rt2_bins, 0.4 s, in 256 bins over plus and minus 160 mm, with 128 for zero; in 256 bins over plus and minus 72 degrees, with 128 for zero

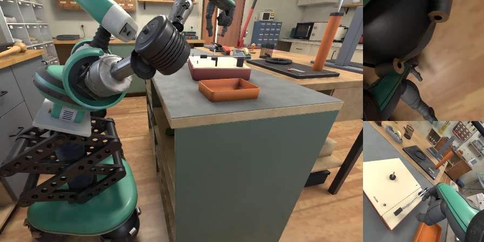R 563 -256 1036, -1 1 -100, 100 -2 -1, 22, tips 15 21 125, 15 72 126, 7 44 74, -10 40 66, -21 39 59. L 182 356 75, 11 73 -67, 11 66 74, 96, tips 17 37 107, 21 -129 107, 4 -74 125, -12 -131 104, -30 -124 85. Base. Camera 140 -853 1057, 38 80 -47, 90 -43 1

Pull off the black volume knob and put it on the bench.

0 128 128 128 128 128 128 199 128 128 128 128 128 128 128 128 128 128 128 128 128 128 128 129 129 124 129 128 128 0 128 128 128 128 128 128 128 128 128 128 128 128 128 128 128 128 128 128
